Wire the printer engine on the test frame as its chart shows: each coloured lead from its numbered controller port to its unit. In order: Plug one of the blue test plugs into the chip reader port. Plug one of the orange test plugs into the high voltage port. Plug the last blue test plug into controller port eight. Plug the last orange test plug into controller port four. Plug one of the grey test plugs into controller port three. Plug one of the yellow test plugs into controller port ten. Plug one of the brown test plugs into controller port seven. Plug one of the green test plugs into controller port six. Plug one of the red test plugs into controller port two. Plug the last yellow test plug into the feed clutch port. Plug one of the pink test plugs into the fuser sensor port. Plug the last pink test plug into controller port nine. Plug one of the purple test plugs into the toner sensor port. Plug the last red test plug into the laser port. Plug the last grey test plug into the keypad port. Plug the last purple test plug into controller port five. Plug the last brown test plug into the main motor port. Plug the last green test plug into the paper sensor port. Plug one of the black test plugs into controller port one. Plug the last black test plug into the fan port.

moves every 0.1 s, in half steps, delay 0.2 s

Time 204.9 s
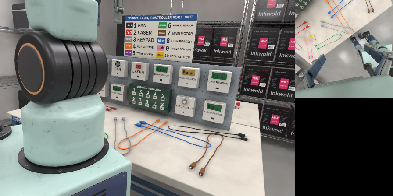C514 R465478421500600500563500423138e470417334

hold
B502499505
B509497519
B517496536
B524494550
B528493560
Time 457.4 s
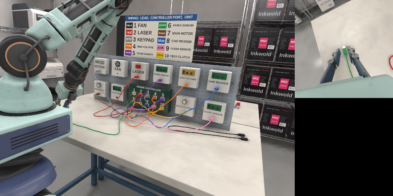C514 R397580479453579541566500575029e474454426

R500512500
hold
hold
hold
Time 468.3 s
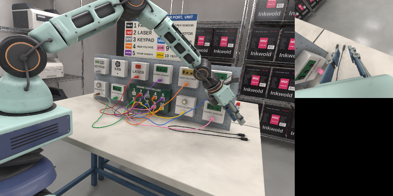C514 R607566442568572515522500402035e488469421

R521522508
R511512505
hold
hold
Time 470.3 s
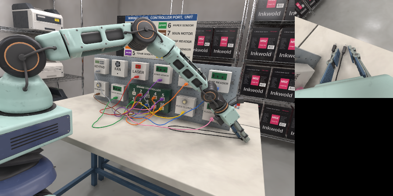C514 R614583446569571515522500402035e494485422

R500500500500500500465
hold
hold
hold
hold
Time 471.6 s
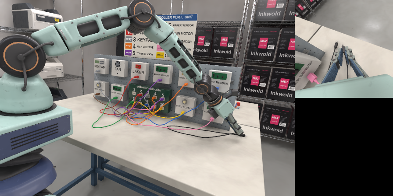C514 R603571444569570516522500402011e489465415

R422422482
R420422481499498502500
R417422484499494502500e431418459
R413434491499488502500e435428450
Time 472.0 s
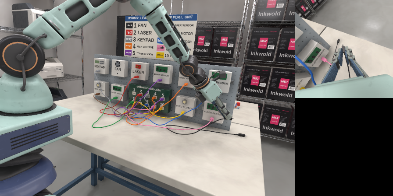C514 R585553440569570516523500403011e476444408

R405448504499484502500e437436444
R399468519499482502500e447452447
R397488533499480502500e457464456
R397502541499478502500e466476467
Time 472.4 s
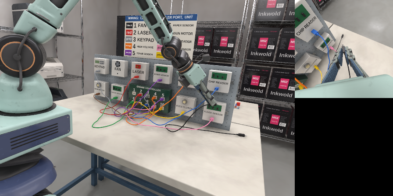C514 R565542441567570524533500406011e463430396

R397512547499478502500
R396516549499480504500
R399516548499480504500
R401516548498480506500
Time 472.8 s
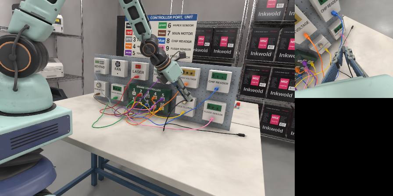C514 R542543451562571533548500412011e456426391

R399516548496480507500
R398516550493480508500
R396516549493480508500
R399516546493480510500
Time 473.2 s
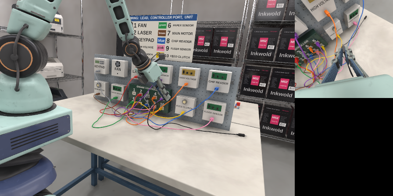C514 R519547462553575540560499420011e449424394

R399516546493480510500e474494517
R401516548494480507500
R399516548496480505500
R399516552497480503500
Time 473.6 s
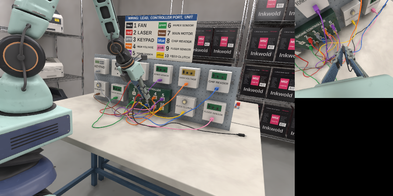C514 R497550472543580543571499430011e443422398

R405516556499480502500
R422518567501480502500
R452518586502480501500
R489516601504482499500
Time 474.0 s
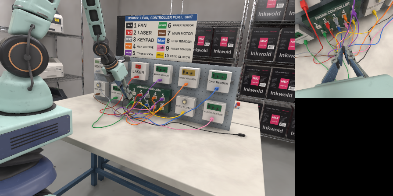C514 R476554484535581548581500441011e441424405

R527514601507486496500e557540548
R543508596510490495500
R534504589512496495500
R510500572512500493500
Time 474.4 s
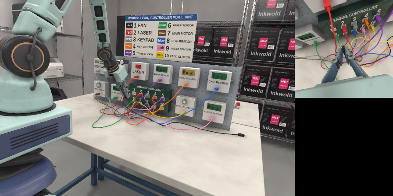C514 R479558506531578554587500451011e450432417

R487498544512500493500
R479496523512500495500
R485496510507500496500
R493498504
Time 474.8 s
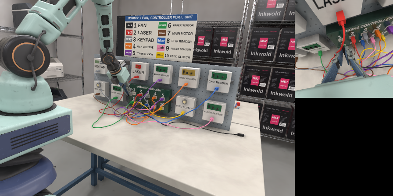C514 R477558517534572560587500451011e454437423

R498500501502500501500
hold
hold
hold
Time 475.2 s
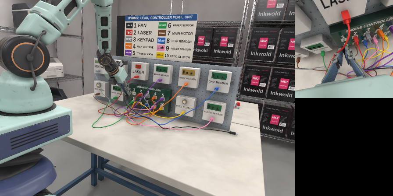C514 R477558518535571562587500451011e455437423

hold
R512500503501498498500
R521498506503498497500
R519500507
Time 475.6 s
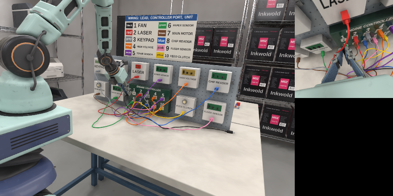C514 R477558518535570562587500451011e455437423

R512500510
R505500510
R504500509
R506500508
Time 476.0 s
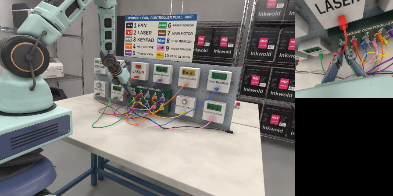C514 R480558520535569563587500452011e457439423

R506500508
R508500515
R511500520
R512500522
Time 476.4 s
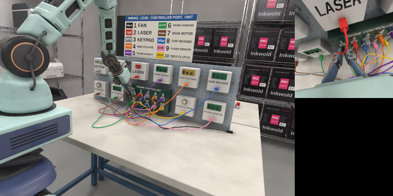C514 R481558522535570563588500452011e457439424

R512500522
hold
hold
R506500508
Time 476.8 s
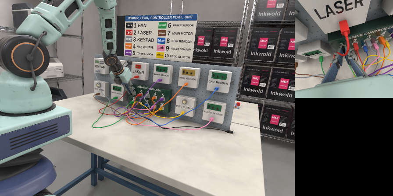C514 R482558523534571562587500452011e456440425

R503500505
R502500501
R502498501502500499500
R500498500
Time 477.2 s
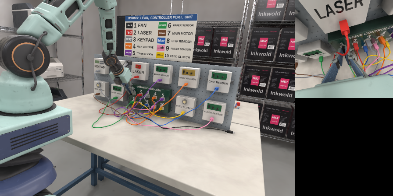C514 R482558523535570563587500452011e456439425

hold
hold
R500498500501500498512
hold
R501500498
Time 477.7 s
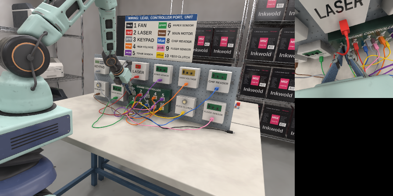C514 R482558523535570563587500452011e456440425

hold
R496498493
R487490480e502488480
R475480457e494474465
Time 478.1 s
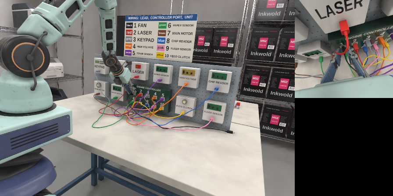C514 R482557523536569563587499452023e456439425

R465468434
R453464418
R444466405
R461474399
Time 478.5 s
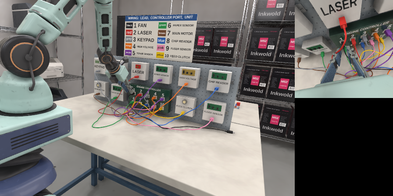C514 R476552511536569563587499451023e451431414

R493482394499498502500
R533490401499498502500
R570494416
R593496429e529498436
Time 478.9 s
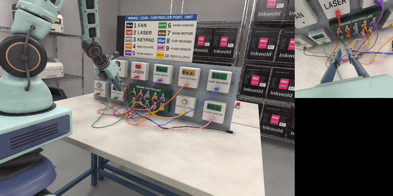C514 R471547489535569564588500452023e443422398

R602498436e544506434
R606498435500498500500e549512431
R603496438
R603496438
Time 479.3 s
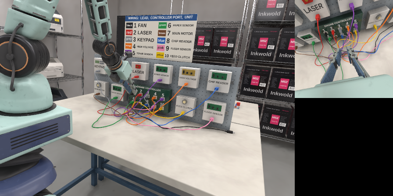C514 R491546473534569564588500453023e451423384

R604496436502500501500
R604496436
R604496436
R605496439501500498500
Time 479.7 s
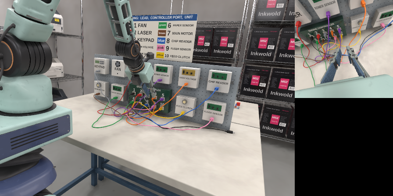C514 R514545459533569564589500454023e464431363

R606496437
R606496437
R603496438
R603496440501500498500
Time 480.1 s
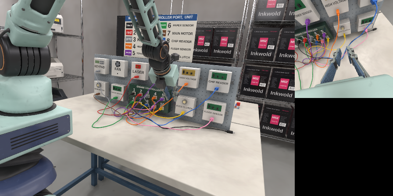C514 R537544445533569564589500454023e474448339

R606498443
R610506457501500498500
R615516477
R615528504500500500500
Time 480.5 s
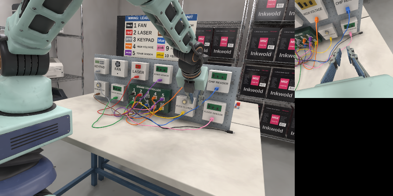C514 R560544432533569565589500454023e481468328

R609538527
R603546547
R600546556
R594550563499502496500
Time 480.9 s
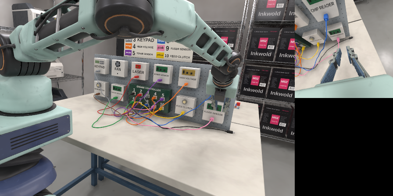C514 R585551434531569565590501456023e496486339

R589556567
R574560569
R553558568501502498500
R537550559
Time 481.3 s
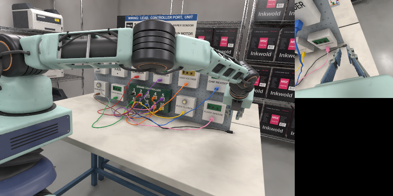C514 R604563447531569565590501456023e507502363

R525538545
R516522530
R510510517
R504504509
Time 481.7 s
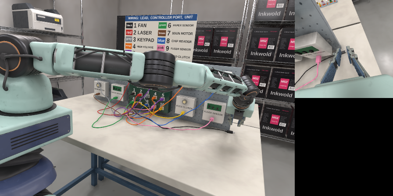C514 R611574458531569566590501456023e508512381

hold
hold
hold
R500506508501498498477
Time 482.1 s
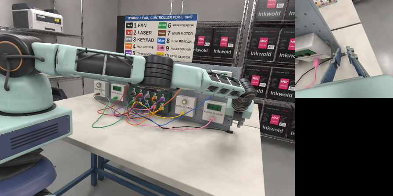C514 R612575459532568565590500456023e508513383

R497516518501496498500
R496526522502494499500
R496532520502492499500
R496530513
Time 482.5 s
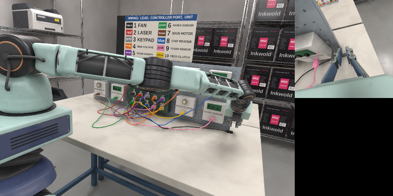C514 R611578462531568567591500458004e507516387

R498522506
R499510489
R493504481
R484504462
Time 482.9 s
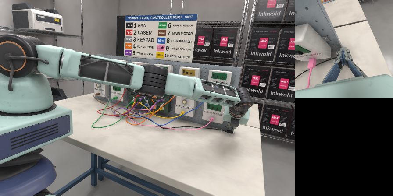C514 R610582464530567568592500460000e506520392

R476502447
R470502437e498488393
R470502439e490490405
R470502437
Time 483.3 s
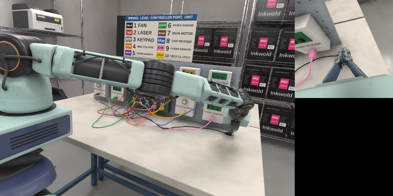C514 R606582454530567568592499460000e507516370

R470502437
R476500445
R480500455
R484500468
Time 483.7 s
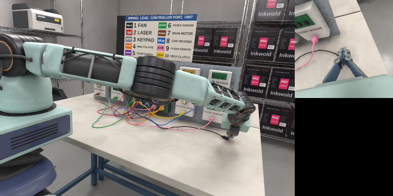C514 R600583440530567568591499460000e504513353

R491498481
R496488493
R498476499
R499472502
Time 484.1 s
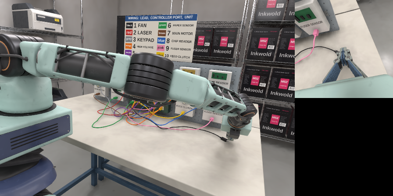C514 R598582436530567568592500460000e503511347

R502474501
R502482501
R500492500
R499496502
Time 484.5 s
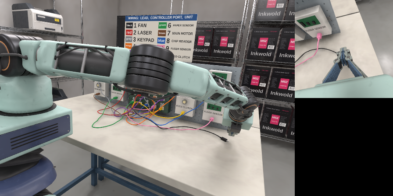C514 R598576436530567568592500460000e503508347

R500498500
hold
hold
R495498503500512500540
R491494504500526500540
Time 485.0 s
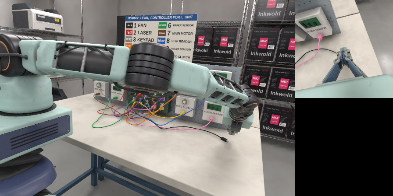C514 R598576436530567568592500460000e503507347

R486492504498540501540
R484498504498550501532
R484500506499548502500
R487500502499542504500
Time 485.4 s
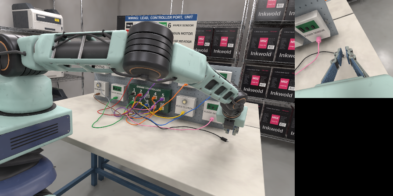C514 R596575437544568559580499440029e501486350

R492498500499540504500
R496496501498542501500e467414678
R495496503496544501500
R496494507498546501500
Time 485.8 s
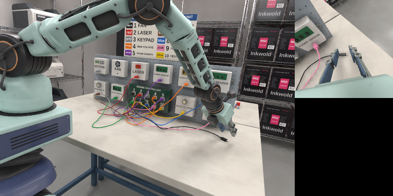C514 R593575437560568542557501418041e497463381

R496498505497548503500
R495502509495550503500
R496504513495554503500
R496506513498556501500
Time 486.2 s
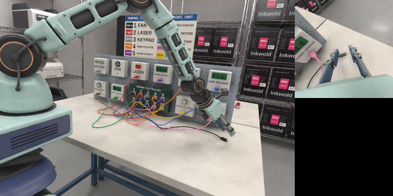C514 R592573438569569519526501403041e485459416

R495504517498554501500
R493502519498550501500
R492504521498536499500
R494508515496516499500
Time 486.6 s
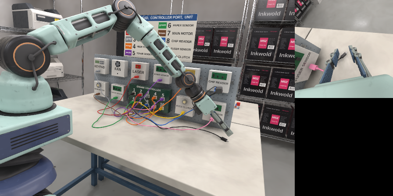C514 R592573441570571491486501401041e468476447

R496506505496506501500
hold
R498504501500500500500
hold
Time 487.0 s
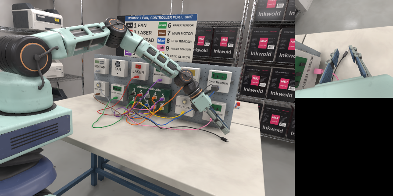C514 R590574443568571481474500404041e464484453

hold
hold
R500512500
R500522500
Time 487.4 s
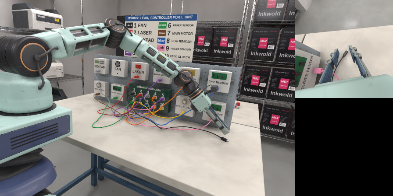C514 R590574443568571482474500403041e464484453

R502536501
R501542502
R499536502
R498524499
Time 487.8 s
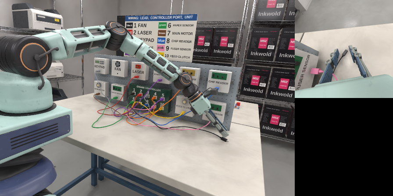C514 R590580443568571481474500404041e466489453

hold
R500504500
hold
hold
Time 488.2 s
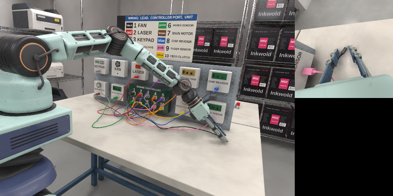C514 R590584444569570481474500403041e466491454

R500504500500500500490
R500504500500500500490
R500504500499500502490
R500504500499500502467
hold
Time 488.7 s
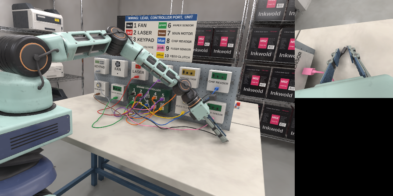C514 R590584444568570481474500404031e466491454

hold
hold
hold
hold
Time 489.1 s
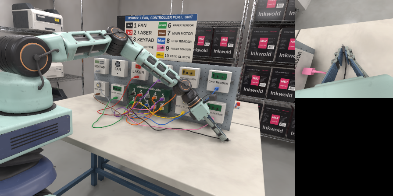C514 R590584444568571481474500403011e466491454

Re492510506
R501502498e488522511
Re485530514
Re483530514
